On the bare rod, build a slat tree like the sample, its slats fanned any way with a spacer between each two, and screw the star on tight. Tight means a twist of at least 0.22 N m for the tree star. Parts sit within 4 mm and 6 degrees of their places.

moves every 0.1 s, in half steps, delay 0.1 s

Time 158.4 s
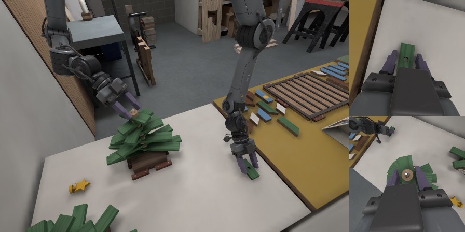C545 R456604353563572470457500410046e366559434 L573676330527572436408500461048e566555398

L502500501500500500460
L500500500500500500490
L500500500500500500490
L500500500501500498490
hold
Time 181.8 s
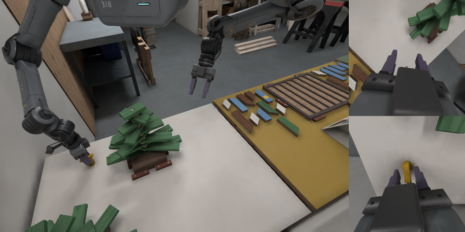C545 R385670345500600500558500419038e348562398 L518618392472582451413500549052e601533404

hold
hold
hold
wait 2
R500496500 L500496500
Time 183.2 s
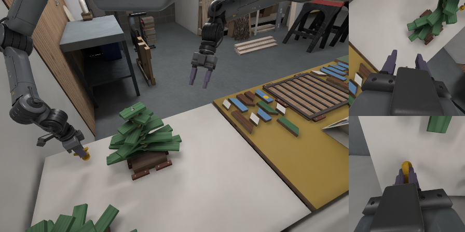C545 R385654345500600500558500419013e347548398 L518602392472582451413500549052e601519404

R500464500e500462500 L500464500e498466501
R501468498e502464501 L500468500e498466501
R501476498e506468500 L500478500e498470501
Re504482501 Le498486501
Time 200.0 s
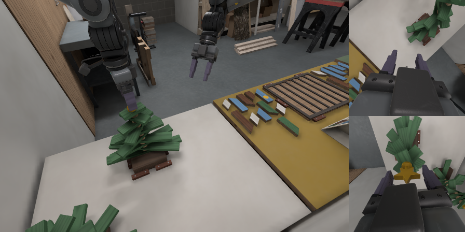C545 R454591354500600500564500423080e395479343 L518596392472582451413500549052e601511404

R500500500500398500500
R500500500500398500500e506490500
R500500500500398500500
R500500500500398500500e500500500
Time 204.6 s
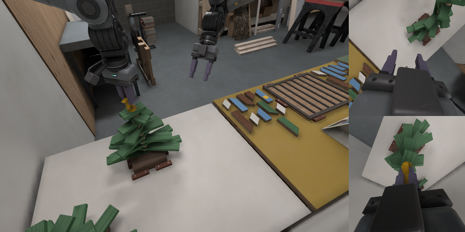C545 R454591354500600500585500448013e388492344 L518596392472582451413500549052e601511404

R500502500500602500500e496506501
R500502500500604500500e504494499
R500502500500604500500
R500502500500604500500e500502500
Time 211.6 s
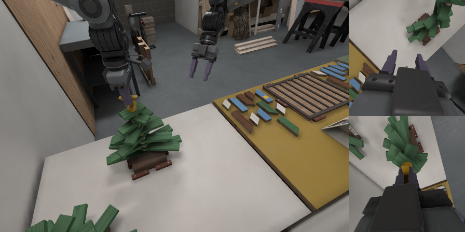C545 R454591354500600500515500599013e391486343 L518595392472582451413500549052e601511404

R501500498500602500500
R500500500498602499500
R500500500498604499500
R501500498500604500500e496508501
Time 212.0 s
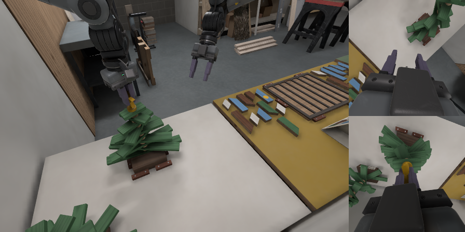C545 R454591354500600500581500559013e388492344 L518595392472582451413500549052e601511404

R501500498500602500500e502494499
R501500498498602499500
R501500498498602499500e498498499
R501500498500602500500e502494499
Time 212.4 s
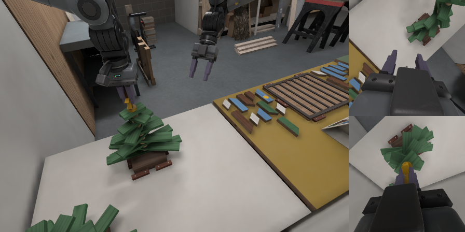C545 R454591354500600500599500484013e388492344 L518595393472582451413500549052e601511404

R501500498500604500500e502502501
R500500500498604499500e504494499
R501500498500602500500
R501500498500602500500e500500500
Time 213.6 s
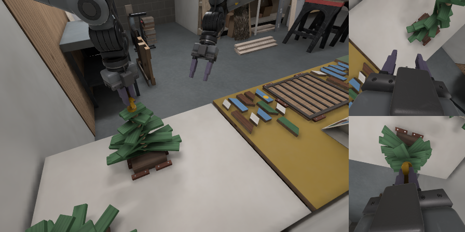C545 R454591354500600500419500441013e389492344 L518595392472582451413500549052e601511404

R500502500500560500540
R500502500500520500540
R500502500500502500540
R500502500500500500540
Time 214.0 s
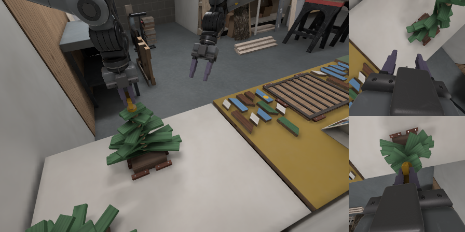C545 R454592354500600500406500465030e388494345 L518596392472582451413500549052e601511404

R500500500500500500540
R500498500500500500535
hold
hold
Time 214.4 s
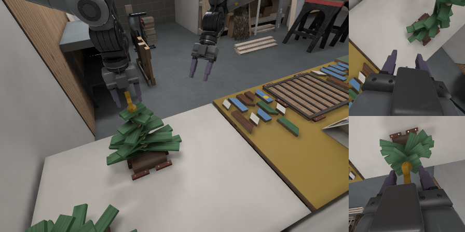C545 R454592354500600500406500465076e388494345 L518595392472582451413500549052e601511404

hold
hold
hold
R500500500500456500500
R500500500500412500500e505476495
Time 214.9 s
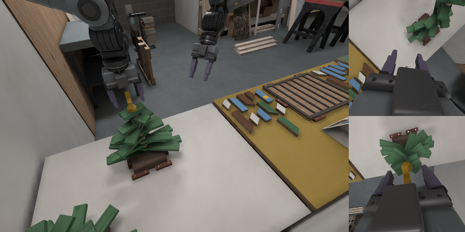C545 R454592354500600500412500453080e388494345 L518595392472582451413500549052e601511404

R500500500500398500500
R500500500500398500500e514472495
R500500500500398500500
R500500500500398500500e516466496
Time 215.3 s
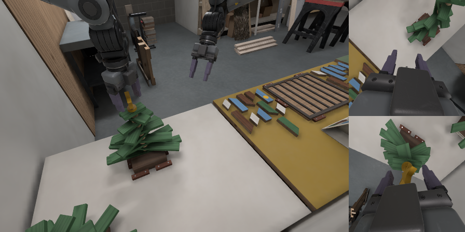C545 R454592354500600500471500404080e391488344 L518596392472582451413500549052e601511404

R502500501500396500500
R500500500500396500500
R500500500500398500500
R500500500500398500500e519470499
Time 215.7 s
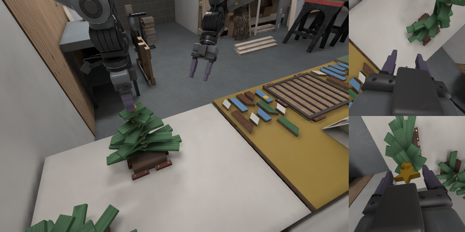C545 R454592354500600500547500412080e394481343 L518596392472582451413500549052e601511404

R500500500500398500500
R498500499500398500500
R500498500500398500500e502492501
R500498500500398500500
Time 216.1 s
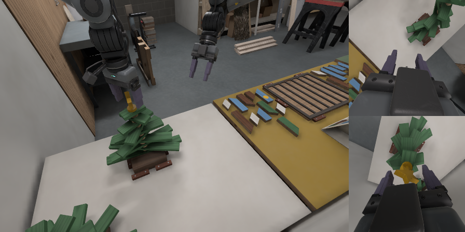C545 R454592354500600500596500471080e397476343 L518596392472582451413500549052e601511404

R500500500500398500500e498502499
R501500498500396500500
R500502500500396500500e498504499
R500500500500398500500
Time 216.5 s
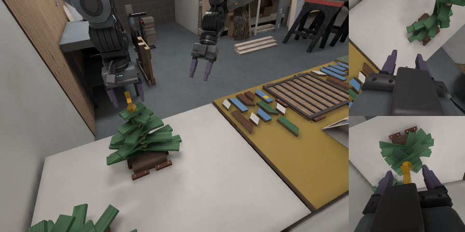C545 R454592354500600500588500548080e397476343 L518596392472582451413500549052e601511404

R500500500500398500500e500498500
R500500500498398499500e498500499
R500500500500398500500e492510500
R500500500500396500500e494506500
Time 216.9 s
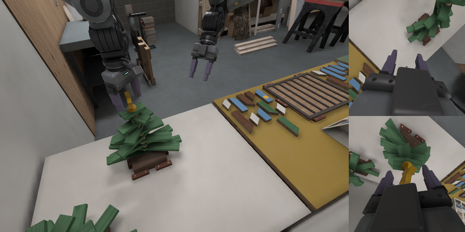C545 R454592354500600500528500596080e397476343 L518595392472582451413500549052e601511404

R499500502500398500500
R500498500500398500500e500498500
R500500500500398500500e500504500
R500500500500398500460e498504499
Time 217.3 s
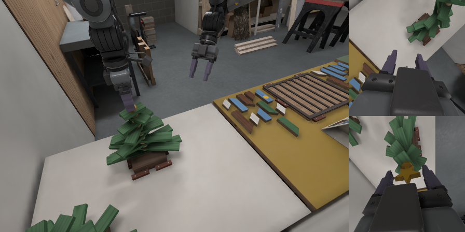C545 R454592354500600500452500588080e397476343 L518595392472582451413500549052e601511404

R500500500500396500460
R500500500500398500460
R500500500500398500500
R500500500500404500460
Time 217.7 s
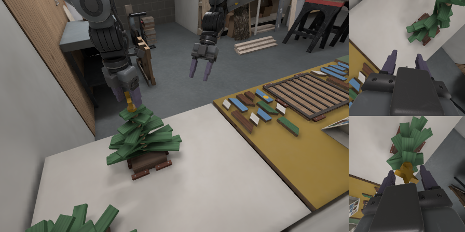C545 R454592354500600500404501528054e400472343 L518596392472582451413500549052e600511404

R498500499500442500460
R500500500500480500460
hold
hold
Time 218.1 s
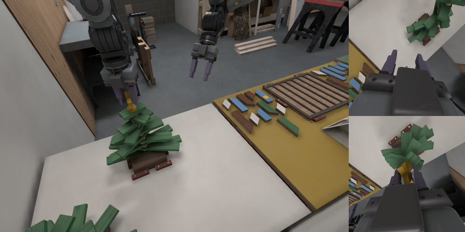C545 R454592354500600500400500502022e402470343 L518595392472582451413500549052e600511404

hold
hold
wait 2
R500500500500546500500
R500500500500590500500
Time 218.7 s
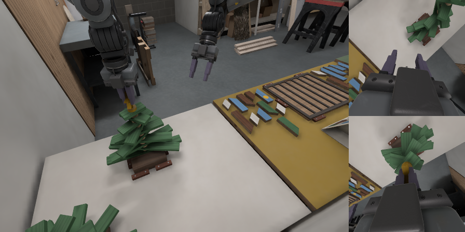C545 R454592354500600500400500507013e401471343 L518595392472582451413500549052e600511404

R500500500500606500500
R500500500500602500500
R500500500500576500500
R500500500500550500500
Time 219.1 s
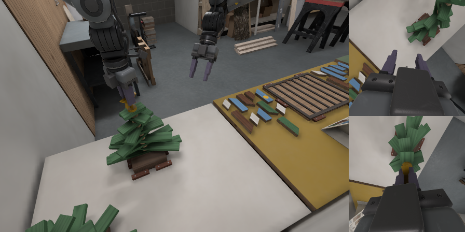C545 R454592354500600500432500573013e397477343 L518595392472582451413500549052e601511404

R500500500500538500500
R500500500500536500500
R500500500500536500500
R500500500500534500500
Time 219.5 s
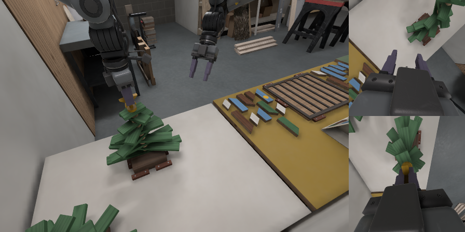C545 R454592354500600500457500590013e395480343 L518595392472582451413500549052e600511404

R500500500500534500500
R500500500500536500500
R500500500500536500500
R500500500500534500500
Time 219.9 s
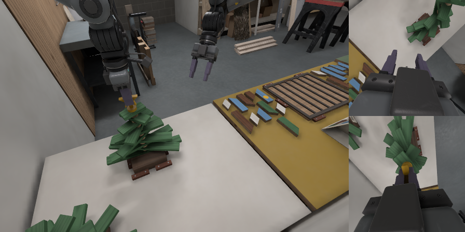C545 R454592354500600500483500599013e393482343 L518595392472582451413500549052e600511404

R500500500500534500500
R500500500500536500500
R500500500500536500500
R501500498500536500500
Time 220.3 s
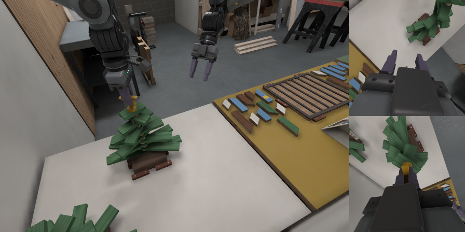C545 R454592354500600500510500600013e392485343 L518595392472582451413500549052e600511404

R501500498500534500500
R500500500498534499500
R500500500498536499500
R501500498500540500500
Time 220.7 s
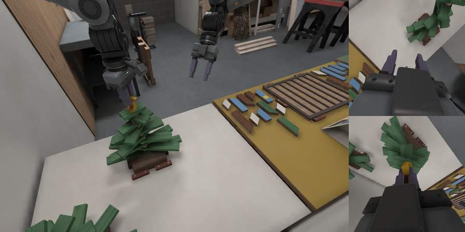C545 R454592354500600500536500593013e391487344 L518595392472582451413500549052e600511404

R501500498500566500500
R501500498498586499500
R501500498500562500500
R501500498500528500500
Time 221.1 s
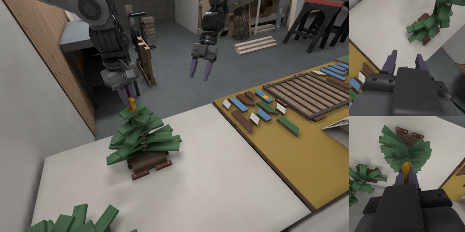C545 R454592354500600500576500564013e389492344 L518595393472582451413500549052e600511404

R500500500498512499500
R501500498498508499500
R501500498500508500500
R501500498500510500500
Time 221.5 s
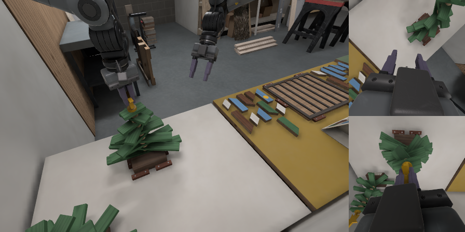C545 R454592354500600500583500556013e389492344 L518595393472582451413500549052e600511404

R501500498498516499500
R501500498498522499500e498500499
R501500498500518500500
R501500498500512500500
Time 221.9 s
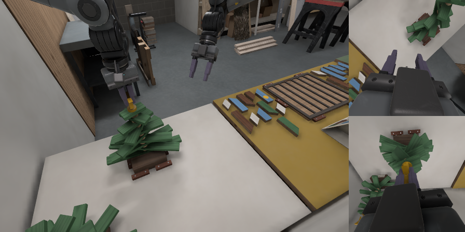C545 R454592354500600500589500545013e388493344 L518596393472582451413500549052e601511404

R501500498498508499500
R501500498498508499500
R501500498500510500500
R501500498500510500500
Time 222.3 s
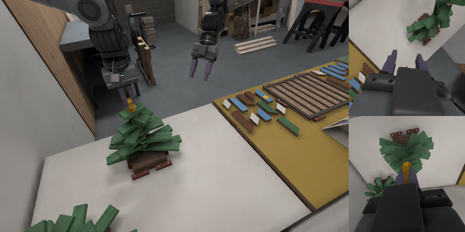C545 R454592354500600500592500539013e388493345 L518595393472582451413500549052e601511404

R501500498498508499500
R501500498498508499500
R501500498500508500500
R501500498500510500500e498498499
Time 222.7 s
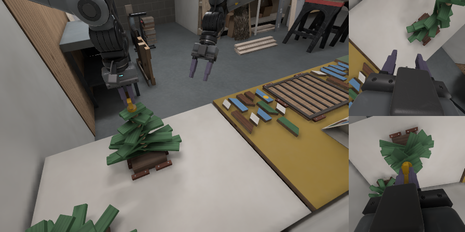C545 R454592354500600500594500533013e388494345 L518595393472582451413500549052e601511404

R501500498498510499500e501492498
R501500498498508499500
Re502492499
hold
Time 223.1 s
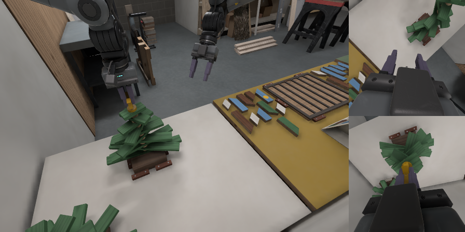C545 R454592354500600500596500527013e388492344 L518595393472582451413500549052e601511404

R501500498500502500500
hold
hold
R501500498498512499500
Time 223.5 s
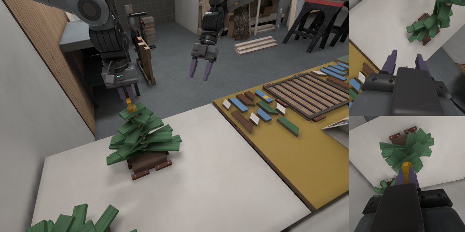C545 R454592354500600500596500527013e389492344 L518596393472582451413500549052e601511404

R501500498498526499500
R501500498500530500500
R501500498500530500500
R501500498498530499500e502492499
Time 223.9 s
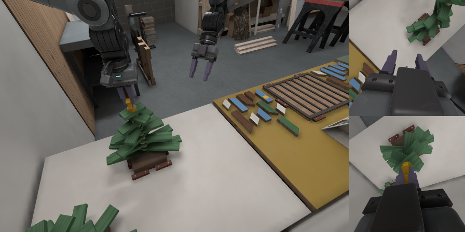C545 R454592354500600500599500510013e388494345 L518595393472582451413500549052e601511404

R501500498498530499500e507478496
R501500498500530500500
R501500498500530500500
R500500500500496500500
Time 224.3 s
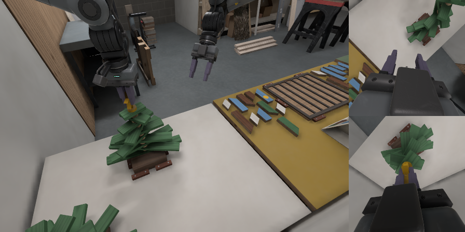C545 R454592354500600500599500489014e389492344 L518596393472582451413500549052e601511404

R501500498500486500500
hold
hold
hold
R501500498500504500500
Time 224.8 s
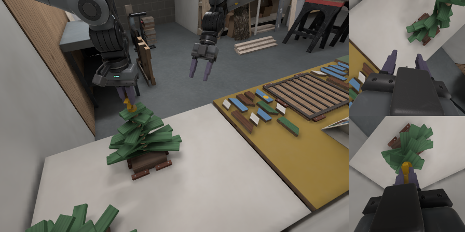C545 R454592354500600500600500493013e389491344 L518595393472582451413500549052e601511404

R501500498500510500500
R501500498500514500500
R501500498500514500500
R501500498500512500500
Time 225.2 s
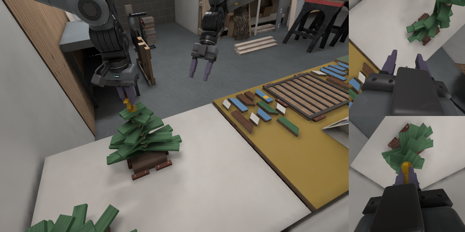C545 R454592354500600500599500487014e389492344 L518595393472582451413500549052e601511404

R500500500500498500500
R500500500500498500500
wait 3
R500500500500502500526
hold
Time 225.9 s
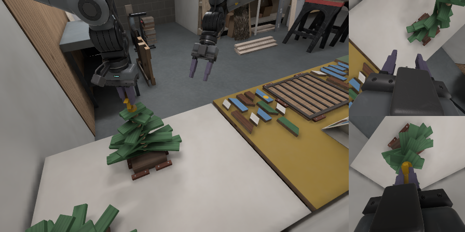C545 R454592354500600500599500488013e389492344 L518595392472582451413500549052e601511404

hold
hold
R500500500
hold
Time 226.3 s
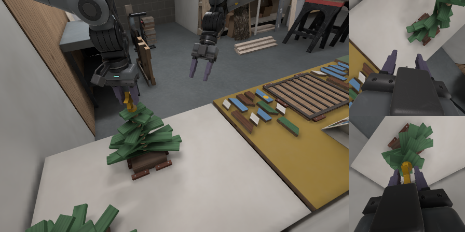C545 R454592354500600500599500488039e389492344 L518595392472582451413500549052e601511404

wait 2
R500498500
R498484499
R496468499
R487450494e492440498
R476438489500498500500e479424503
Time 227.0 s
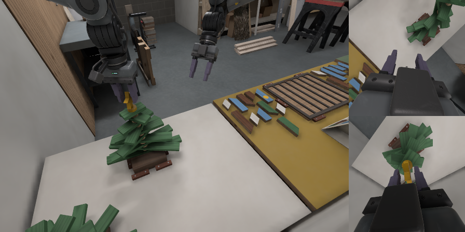C545 R454587354500600500599500487039e387485344 L518595392472582451413500549052e601511404

R463440484500492500500e460436510
R453450481500484500500
R446462477500476500500
R442472476500472500500
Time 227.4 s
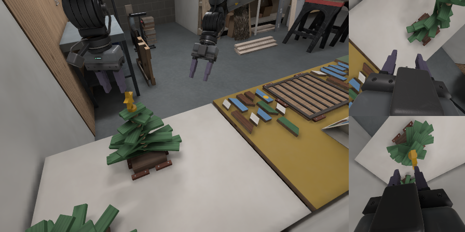C545 R445574350500600500600500496039e377473347 L518595392472582451413500549052e601511404

R444482477502472501500
R452488479502478501500
R465494484500486500500
R477498492500492500500
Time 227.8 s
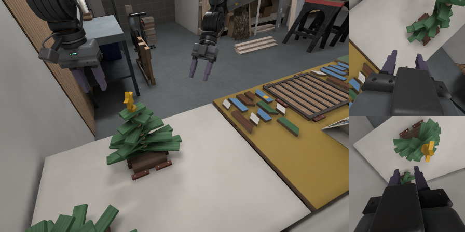C545 R433571346500600500599500515039e367470352 L518595392472582451413500549052e601511404

R488500497499496502500
hold
hold
hold
